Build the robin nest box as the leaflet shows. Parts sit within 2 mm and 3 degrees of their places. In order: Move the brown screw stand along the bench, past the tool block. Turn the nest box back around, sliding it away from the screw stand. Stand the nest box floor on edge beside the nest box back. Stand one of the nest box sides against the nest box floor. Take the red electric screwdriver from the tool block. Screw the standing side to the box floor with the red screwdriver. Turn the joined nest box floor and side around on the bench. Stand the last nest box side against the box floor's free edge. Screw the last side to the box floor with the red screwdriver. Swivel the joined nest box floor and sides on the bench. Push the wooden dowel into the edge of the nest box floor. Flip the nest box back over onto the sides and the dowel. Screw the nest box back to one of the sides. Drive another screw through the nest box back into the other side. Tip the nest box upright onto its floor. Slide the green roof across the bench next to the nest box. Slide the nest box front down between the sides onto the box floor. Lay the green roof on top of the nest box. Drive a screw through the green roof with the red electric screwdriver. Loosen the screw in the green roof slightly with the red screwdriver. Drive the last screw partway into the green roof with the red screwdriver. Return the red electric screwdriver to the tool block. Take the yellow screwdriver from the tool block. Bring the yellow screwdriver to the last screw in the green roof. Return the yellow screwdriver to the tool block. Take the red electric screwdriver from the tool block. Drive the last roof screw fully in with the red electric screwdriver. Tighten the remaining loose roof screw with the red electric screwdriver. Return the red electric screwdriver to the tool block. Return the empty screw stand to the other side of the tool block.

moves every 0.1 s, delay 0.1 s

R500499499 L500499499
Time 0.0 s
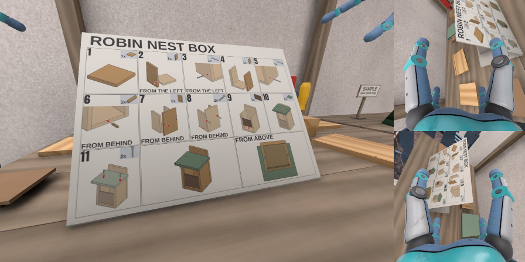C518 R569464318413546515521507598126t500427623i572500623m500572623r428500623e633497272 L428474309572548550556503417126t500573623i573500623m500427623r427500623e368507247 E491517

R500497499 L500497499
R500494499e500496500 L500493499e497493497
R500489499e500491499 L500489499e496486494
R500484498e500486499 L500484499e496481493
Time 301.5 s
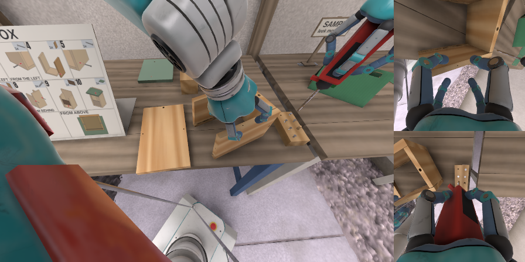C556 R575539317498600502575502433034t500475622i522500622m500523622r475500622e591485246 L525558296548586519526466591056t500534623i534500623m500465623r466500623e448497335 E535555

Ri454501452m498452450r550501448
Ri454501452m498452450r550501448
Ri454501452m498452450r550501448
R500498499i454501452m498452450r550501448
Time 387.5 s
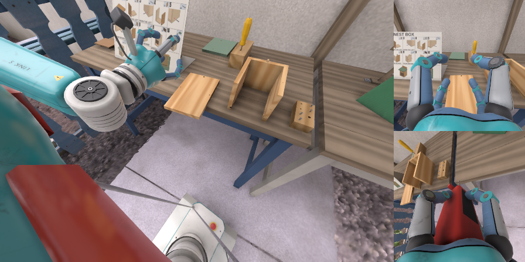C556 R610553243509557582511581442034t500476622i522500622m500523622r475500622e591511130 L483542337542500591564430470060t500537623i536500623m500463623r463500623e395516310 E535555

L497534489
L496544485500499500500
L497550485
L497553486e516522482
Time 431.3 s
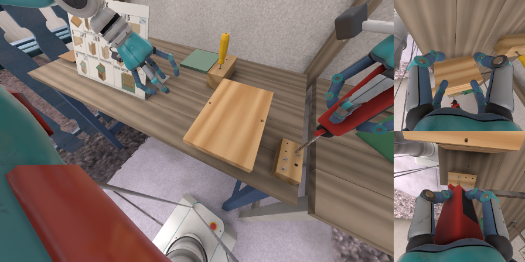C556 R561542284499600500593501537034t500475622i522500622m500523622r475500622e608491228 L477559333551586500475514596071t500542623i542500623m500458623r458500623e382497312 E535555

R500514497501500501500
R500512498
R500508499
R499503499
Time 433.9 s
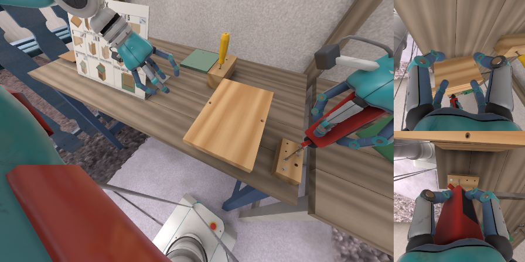C556 R561550283498600501596502527034t500475622i522500622m500523622r475500622e607496226 L477559333551586501475514596070t500542623i542500623m500458623r458500623e382497313 E535555

R500500499500520500500
R500500499500519500500
R501500500499519501500
R501500500499519501500
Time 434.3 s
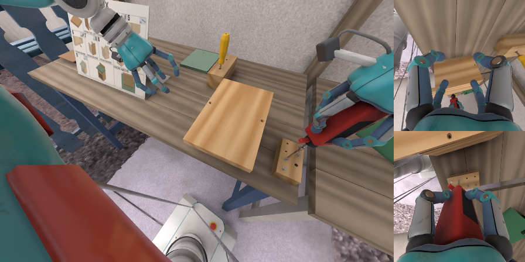C556 R561550284498600501600502499034t500475622i522500622m500523622r475500622e606498226 L477559333551586501475514596070t500542623i542500623m500458623r458500623e382497313 E535555

R500500499500519500500
R500499499500519500500
R500499499500519500500
R500500499500519500500
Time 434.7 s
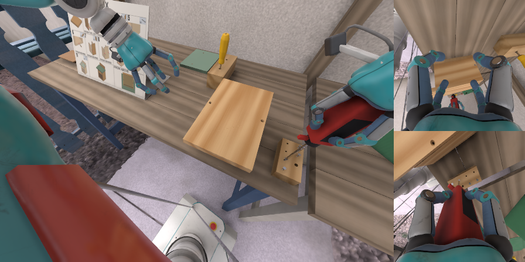C556 R562550284498600501597503474034t500475622i522500622m500523622r475500622e606499225 L477559333551586501475514596070t500542623i542500623m500458623r458500623e382497313 E535555

R499499499500519500500
R499498500499519500500
R500499500499517500500
R500499500500510500500
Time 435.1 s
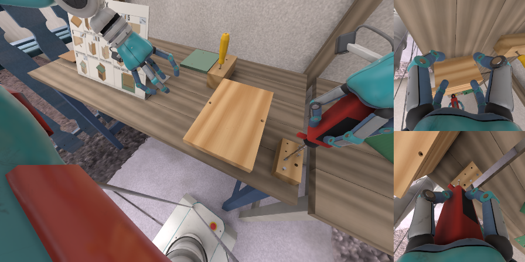C556 R562551284498600500583502445034t500475622i522500622m500523622r475500622e605502225 L477559333551586501475514596070t500542623i542500623m500458623r458500623e382497313 E535555

R500499499
hold
hold
R500495499
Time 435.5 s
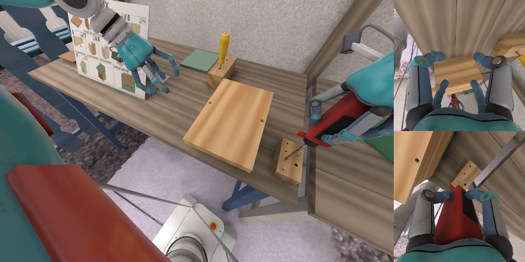C556 R562551284498600501580502440034t500475622i522500622m500523622r475500622e605502224 L477559333551586501475514596070t500542623i542500623m500458623r458500623e382497313 E535555

R500491499
R499484500
R499479500
R500477499
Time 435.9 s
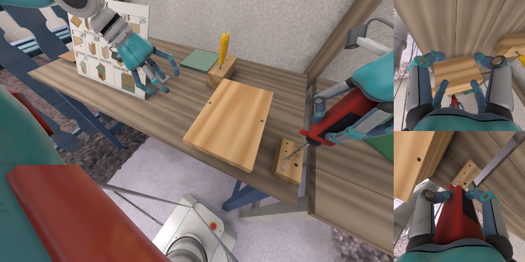C556 R562547284498600501580502440034t500475622i522500622m500523622r475500622e605500225 L477559333551586501475514596070t500542623i542500623m500458623r458500623e382497312 E535555

R500477499e504487504
R499482499e505485504
R499487500e504487504
Re503493502
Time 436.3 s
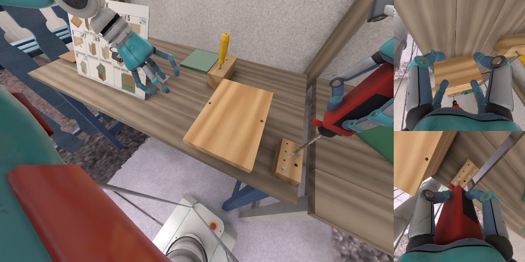C556 R562539284498600501580502440034t500475622i522500622m500523622r475500622e607494227 L477559333551586501475514596070t500542623i542500623m500458623r458500623e382497312 E535555

R500496499
hold
hold
R496493501500498500500
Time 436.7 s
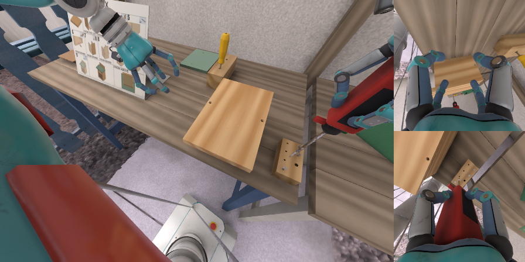C556 R562538284498600501580502440034t500475622i522500622m500523622r475500622e608493227 L477559333551586500475514596070t500542623i542500623m500458623r458500623e382497313 E535555

R493488503500496500500
R489480506500493500500
R485473508500490500500e494478518
R480465510501487500500e492467523
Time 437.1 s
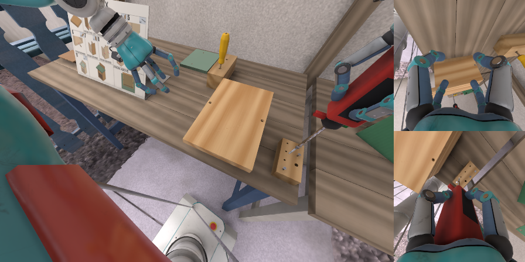C556 R559533286498600500585502447034t500475622i522500622m500523622r475500622e606488232 L477559333551586501475514596070t500542623i542500623m500458623r458500623e382497313 E535555

R477460512501484500500e490461524
R475460513500483500500e486462524
R474464513500484499500e482468523
R476472511501486499500
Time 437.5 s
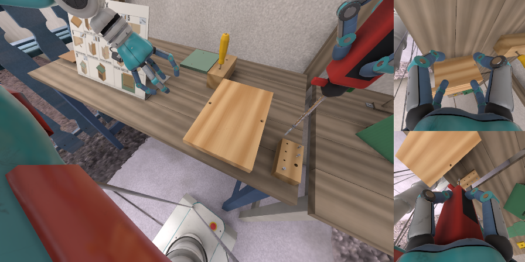C556 R549518292498600500595502468034t500475622i522500622m500523622r475500622e600473242 L477559333551586501475514596070t500542623i542500623m500458623r458500623e382497312 E535555

R480481509501488500500
R486490507500491500500
R491496505500495500500
R495499502500498500500
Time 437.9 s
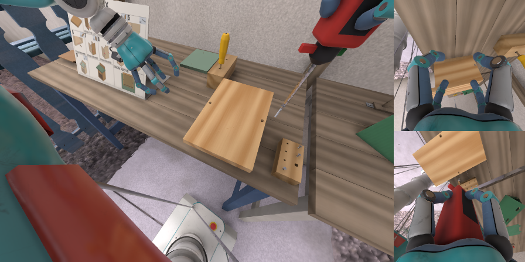C556 R542511295498600501598502483034t500475622i522500622m500523622r475500622e596469247 L477559333551586501475514596070t500542623i542500623m500458623r458500623e382497313 E535555

hold
hold
hold
R500499500
R499500501
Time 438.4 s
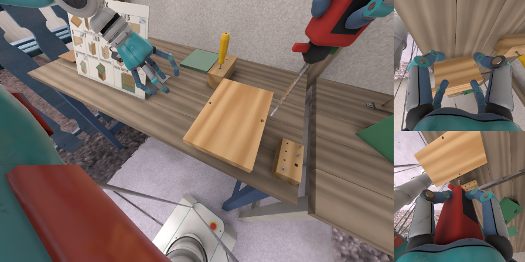C556 R541512296498600500599502484034t500475622i522500622m500523622r475500622e594469247 L477559333551586501475514596070t500542623i542500623m500458623r458500623e382497313 E535555

R498502502
R498504502
R498506501501500500500
R498506501
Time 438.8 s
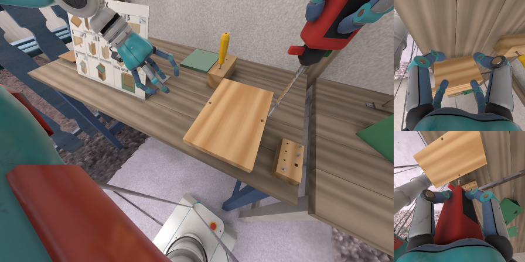C556 R541513297498600500599502484034t500475622i522500622m500523622r475500622e594470248 L477559333551586501475514596070t500542623i542500623m500458623r458500623e382497312 E535555

R498505501
R499504501
R499502500
hold
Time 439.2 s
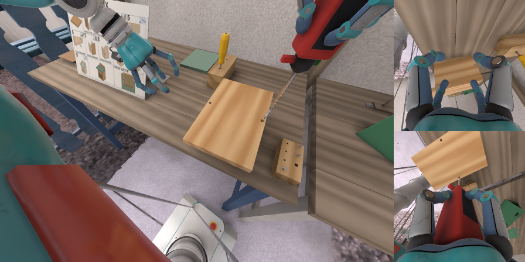C556 R540517298498600501599502484034t500475622i522500622m500523622r475500622e593472248 L477559333551586501475514596070t500542623i542500623m500458623r458500623e382497312 E535555

R499498499
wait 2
R500498499
R499499499
R499501499
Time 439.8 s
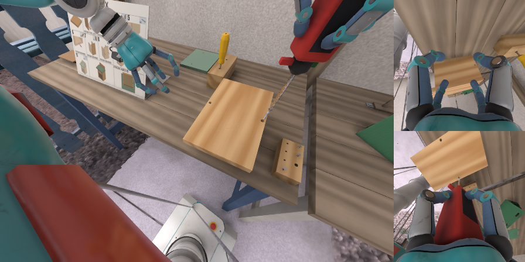C556 R540517298498600501599502484034t500475622i522500622m500523622r475500622e593472248 L477559333551586501475514596070t500542623i542500623m500458623r458500623e382497312 E535555

R499502499
R499502499
R499503499
R500503499
